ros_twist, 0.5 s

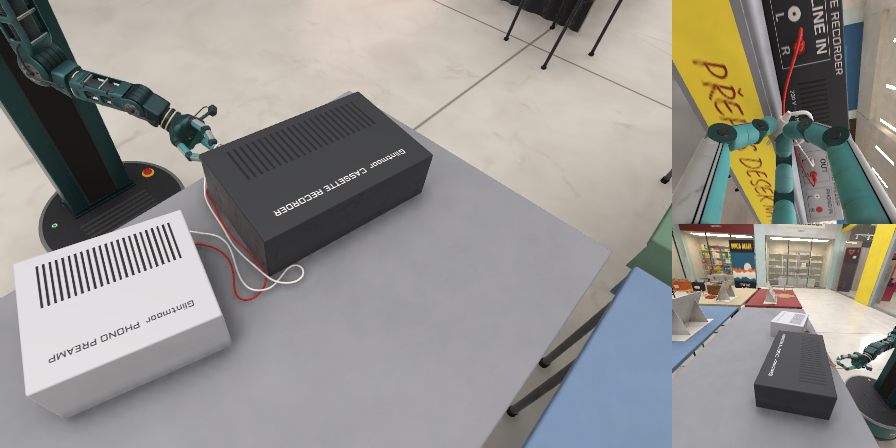R 551 152 806, 100 -2 0, -1 -66 76, 5, tips 0 -17 152, 7 4 148, -6 4 149. Base. Camera 1281 -255 1563, -38 48 -79, 73 68 6

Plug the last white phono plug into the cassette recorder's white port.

twist: {linear: {x: 0.000, y: 0.000, z: 0.076}, angular: {x: 0.00, y: 0.00, z: 0.00}}
gripper: {position: 0.030}
thumb: {thumb_x: 0.000, thumb_y: 0.000, thumb_z: 0.000}
index: {index_x: 0.000, index_y: 0.000, index_z: 0.000}
middle: {middle_x: 0.000, middle_y: 0.000, middle_z: 0.000}
cmd_vel: {linear: {x: 0.000, y: 0.000}, angular: {z: 0.000}}
